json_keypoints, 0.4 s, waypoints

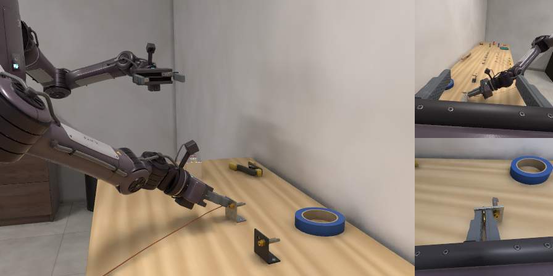R 597 -154 49, 85 21 -49, 24 -97 0, 5. L 494 115 335, 17 -98 -7, -99 -17 -2, 110. Camera 355 -1005 373, 23 95 -19, 97 -24 -1
{"right": {"points": [495.2, -179.1, 107.3, 593.9, -142.2, 48.6, 599.8, -166.4, 48.6]}, "left": {"points": [473.5, 233.2, 343.6, 429.4, 104.4, 333.8, 557.6, 126.0, 336.4]}}

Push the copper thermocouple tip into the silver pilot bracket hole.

{"right": {"points": [495.2, -178.7, 107.3, 592.1, -134.4, 48.7, 601.6, -173.2, 48.6]}, "left": {"points": [473.0, 233.2, 343.3, 429.0, 104.4, 333.4, 557.1, 125.9, 336.2]}}
